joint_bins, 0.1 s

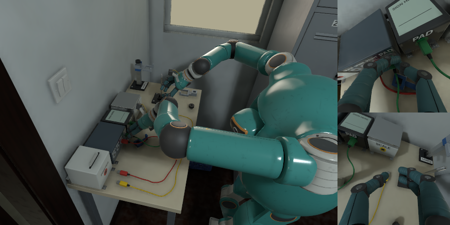R joints 55 69 -47 130 40 -82 140, 494 -242 130, 68 -4 -73, 25 -93 29, 20, tips 0 -19 145, 12 18 146, -12 18 147. L joints 95 24 -95 84 -134 73 -20, 585 -7 49, 67 10 -73, -29 -87 -39, 0, tips 0 9 143, 12 6 140, -12 -13 147. Torso joints 484. Base. Camera 300 606 745, 15 -74 -65, -97 -23 4

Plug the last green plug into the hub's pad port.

128 128 128 128 128 128 128 41 128 128 128 128 128 128 128 128 128 129 127 129 132 130 135 134 0 128 139 137 128 124 131 128 117 135 128 128 128 128
